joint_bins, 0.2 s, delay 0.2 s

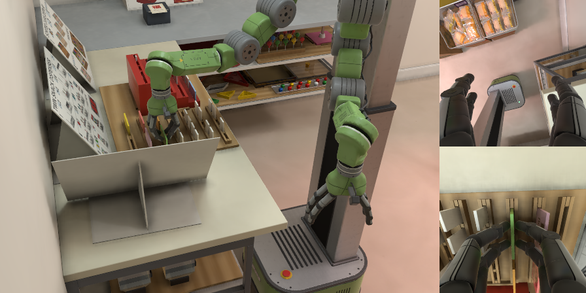R joints -16 23 19 58 137 124 153, 574 -56 916, 0 0 -100, 100 0 0, 7, tips 19 -11 147, 18 12 147, -18 12 147, -18 -12 147. L joints 62 -30 69 71 125 141 -136, 244 507 971, 0 0 -100, 95 -32 0, 126, tips 18 74 147, 18 -74 147, -18 -74 147, -18 74 147. Torso joints 821. Base. Camera 840 1282 1872, -26 -76 -60, -95 32 2

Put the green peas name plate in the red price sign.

128 128 129 128 127 130 127 0 128 126 128 128 128 128 128 128 127 128 127 127 128 128 128 128 128 128 128 255 128 128 128 128 128 128 128 128 128 128 128 128 128 128 128 128
